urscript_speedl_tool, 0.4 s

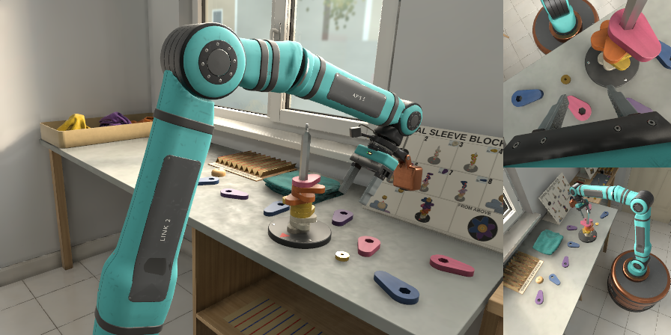R 268 334 930, -47 86 -20, -40 -1 92, 72. Base. Camera 467, 1 28 96, 100 -3 0

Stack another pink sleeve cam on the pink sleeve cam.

speedl(in_tool([-0.107, -0.075, 0.078, 0.58, -0.16, -1.10]), a=5)
rq_move(89)
set_base([0.000, 0.000, 0.000])
